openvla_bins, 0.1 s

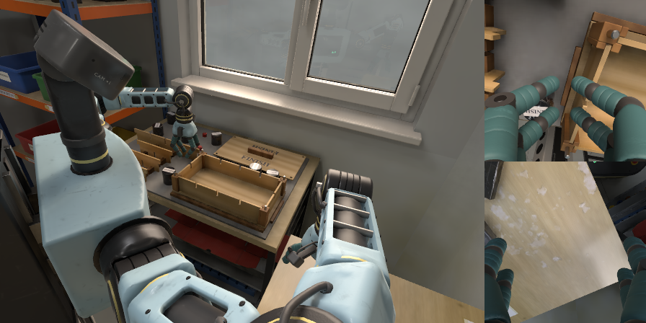R 146 233 555, -6 83 56, -55 -49 67, 112, tips 19 -66 131, 19 66 131, -19 66 131, -19 -66 131. L -218 -36 1071, -8 83 55, 97 19 -15, 11, tips 19 13 130, 19 -13 131, -19 -14 131, -19 14 131. Base. Camera 700, 6 -83 -56

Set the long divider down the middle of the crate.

128 128 128 128 128 128 255 128 128 128 128 128 128 128 128 128 128 128 128 123 124 135 129 116 120 31 128 128 128 128 128 128 128 128 128 128 128 128 128 128 128
